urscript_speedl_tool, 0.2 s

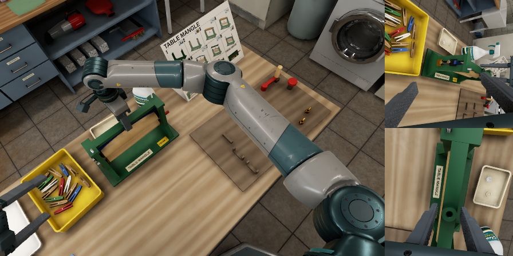R -276 755 451, 0 100 0, -67 0 74, 46. L -455 695 166, 25 62 74, 20 -79 58, 128. Base. Camera 994, -3 87 49, 100 4 0

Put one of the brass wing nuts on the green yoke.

speedl(in_tool([-0.031, -0.015, -0.109, 0.00, 0.00, 0.00]), a=5) # right
rq_move(163) # right
speedl(in_tool([0.002, 0.000, 0.001, 0.00, 0.00, 0.00]), a=5) # left
rq_move(0) # left
set_base([0.000, 0.000, 0.00])
